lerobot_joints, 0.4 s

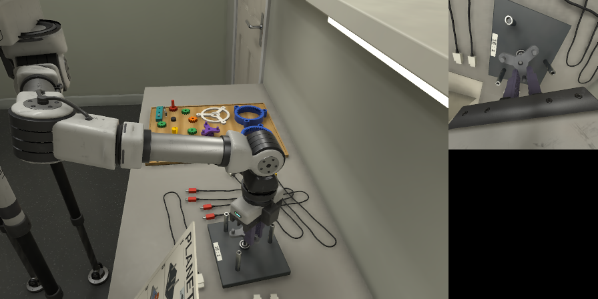R joints 76 97 -102 81 -81 80 -124, 717 -353 75, 0 0 -100, 80 60 0, 16. Torso joints 638. Base. Camera 587 -802 641, 11 80 -59, 99 -12 2
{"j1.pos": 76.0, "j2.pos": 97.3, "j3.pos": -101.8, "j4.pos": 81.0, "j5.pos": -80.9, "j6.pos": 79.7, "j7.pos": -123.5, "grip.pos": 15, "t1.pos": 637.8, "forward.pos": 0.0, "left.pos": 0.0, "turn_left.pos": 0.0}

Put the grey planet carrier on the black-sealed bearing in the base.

{"j1.pos": 75.9, "j2.pos": 96.5, "j3.pos": -102.4, "j4.pos": 80.9, "j5.pos": -81.6, "j6.pos": 78.8, "j7.pos": -123.5, "grip.pos": 8, "t1.pos": 637.8, "forward.pos": -0.1, "left.pos": 0.0, "turn_left.pos": 0.0}
